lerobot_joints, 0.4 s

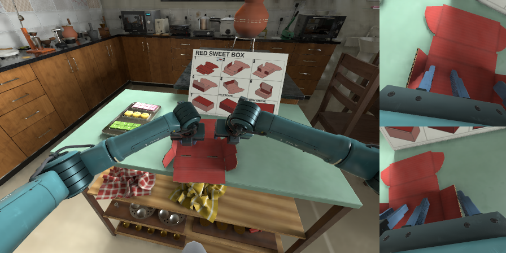R joints 70 34 -74 99 -137 79 67, 578 -122 48, 58 3 -82, -3 -100 -6, 66. L joints 64 11 -67 81 -144 88 60, 583 20 18, 48 1 -88, 1 -100 0, 36. Torso joints 302. Base. Camera 114 2 444, 80 2 -60, 2 -100 0
{"right_j1.pos": 69.7, "right_j2.pos": 33.6, "right_j3.pos": -74.4, "right_j4.pos": 99.3, "right_j5.pos": -136.6, "right_j6.pos": 78.6, "right_j7.pos": 66.9, "right_grip.pos": 60, "left_j1.pos": 63.7, "left_j2.pos": 11.2, "left_j3.pos": -67.0, "left_j4.pos": 81.4, "left_j5.pos": -144.0, "left_j6.pos": 87.7, "left_j7.pos": 60.1, "left_grip.pos": 33, "t1.pos": 302.1, "forward.pos": 0.0, "left.pos": 0.0, "turn_left.pos": 0.0}

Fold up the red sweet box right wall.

{"right_j1.pos": 65.7, "right_j2.pos": 38.9, "right_j3.pos": -73.5, "right_j4.pos": 99.7, "right_j5.pos": -135.9, "right_j6.pos": 71.5, "right_j7.pos": 64.6, "right_grip.pos": 36, "left_j1.pos": 63.2, "left_j2.pos": 10.9, "left_j3.pos": -67.2, "left_j4.pos": 80.6, "left_j5.pos": -143.9, "left_j6.pos": 87.1, "left_j7.pos": 60.0, "left_grip.pos": 33, "t1.pos": 301.6, "forward.pos": 0.0, "left.pos": 0.0, "turn_left.pos": 0.0}
